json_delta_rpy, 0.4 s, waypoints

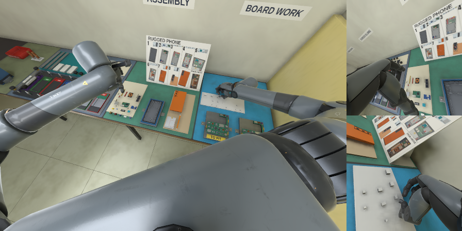R 488 -518 17, 0 -1 -100, 100 10 0, 3, tips 17 32 108, 25 60 109, 6 43 75, -13 41 66. L 582 78 268, 0 0 -100, -100 0 0, 96, tips 17 13 122, 29 -106 123, 6 -107 125, -18 -107 121. Base. Camera 111 -22 676, 45 -16 -88, -34 -94 0

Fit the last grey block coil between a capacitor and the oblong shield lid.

{"right": {"position": {"x": 0.4, "y": 0.0, "z": -10.7}, "rotation": {"roll": -0.1, "pitch": 0.0, "yaw": 0.2}, "thumb": {"thumb_x": 0.1, "thumb_y": 0.6, "thumb_z": 0.1}, "index": {"index_x": -0.4, "index_y": 0.1, "index_z": 0.0}, "middle": {"middle_x": 0.0, "middle_y": -0.2, "middle_z": -0.7}, "ring": {"ring_x": 0.0, "ring_y": 0.0, "ring_z": 0.1}}, "left": {"position": {"x": -0.1, "y": 0.0, "z": 0.1}}}
